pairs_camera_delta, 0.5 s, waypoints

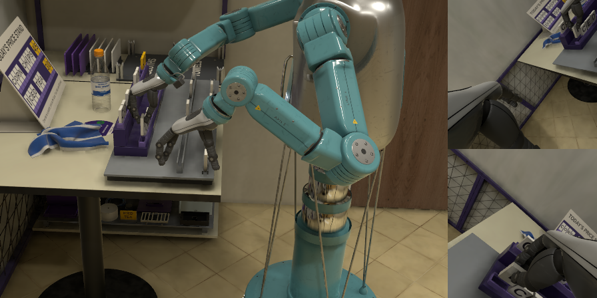R -231 -88 1703, -10 89 44, -99 -13 3, 3, tips 15 37 125, 24 54 126, 6 57 125. L -76 27 1319, -4 89 45, 97 14 -18, 96, tips 15 12 123, 21 -106 124, 4 -106 125. Base. Camera 1599, 4 -89 -45

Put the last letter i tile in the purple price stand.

R: position x=-1 y=+28 z=+14 rotation rx=-0.6 ry=+1.4 rz=+1.2 grip=-3 thumb thumb_x=+3 thumb_y=+11 thumb_z=-3 index index_x=-2 index_y=-7 index_z=-2 middle middle_x=+0 middle_y=-4 middle_z=-2 | L: position x=+0 y=+0 z=+0 | base forward=+0 left=+0 turn_left=+0.0
